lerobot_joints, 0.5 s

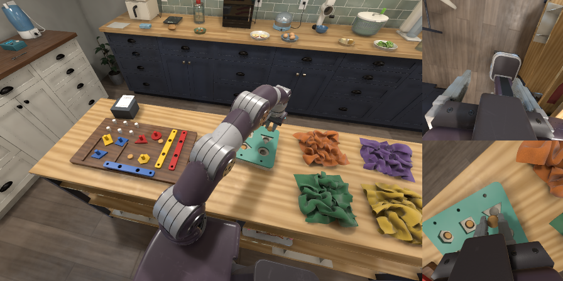R joints 118 56 7 55 0 50 -1, -217 -714 124, -10 -19 -98, -89 45 1, 25. L joints 10 0 15 130 0 36 -10, 315 231 187, 0 0 -100, 0 -100 0, 94. Torso joints 722. Base. Head -78 51. Camera -46 -77 752, 13 -61 -78, -98 -21 0
{"right_j1.pos": 117.7, "right_j2.pos": 55.6, "right_j3.pos": 7.1, "right_j4.pos": 54.7, "right_j5.pos": -0.3, "right_j6.pos": 50.4, "right_j7.pos": -0.9, "right_grip.pos": 27, "left_j1.pos": 9.7, "left_j2.pos": -0.2, "left_j3.pos": 14.8, "left_j4.pos": 129.5, "left_j5.pos": 0.1, "left_j6.pos": 36.0, "left_j7.pos": -9.8, "left_grip.pos": 100, "t1.pos": 721.9, "forward.pos": 0.0, "left.pos": 0.0, "turn_left.pos": 0.0, "pan.pos": -78.1, "tilt.pos": 51.3}

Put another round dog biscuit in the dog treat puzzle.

{"right_j1.pos": 117.8, "right_j2.pos": 57.1, "right_j3.pos": 7.8, "right_j4.pos": 54.4, "right_j5.pos": -0.3, "right_j6.pos": 48.4, "right_j7.pos": -1.0, "right_grip.pos": 23, "left_j1.pos": 9.7, "left_j2.pos": -0.2, "left_j3.pos": 14.8, "left_j4.pos": 129.5, "left_j5.pos": 0.1, "left_j6.pos": 36.0, "left_j7.pos": -9.7, "left_grip.pos": 100, "t1.pos": 721.8, "forward.pos": 0.0, "left.pos": 0.0, "turn_left.pos": 0.0, "pan.pos": -78.0, "tilt.pos": 51.3}
